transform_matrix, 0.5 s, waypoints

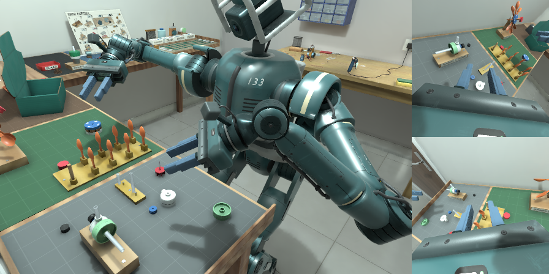R 453 -242 210, 79 44 -43, 48 -88 -3, 34. L 466 96 172, 51 -70 -51, -72 -67 20, 36. Base. Camera 755 437 489, -65 -57 -51, -67 74 3
right matrix: 0.386 0.480 0.788 0.453 0.184 -0.877 0.444 -0.242 0.904 -0.026 -0.427 0.210; gripper: 0.034
left matrix: 0.479 -0.718 0.505 0.466 -0.265 -0.667 -0.696 0.096 0.837 0.199 -0.510 0.172; gripper: 0.036
base: 0.000 0.000 0.000

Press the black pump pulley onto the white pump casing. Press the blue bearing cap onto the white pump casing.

right matrix: 0.626 0.438 0.646 0.565 0.298 -0.899 0.321 -0.139 0.721 -0.008 -0.693 0.118
left matrix: 0.706 -0.309 0.638 0.469 -0.158 -0.946 -0.284 0.059 0.691 0.100 -0.716 0.087
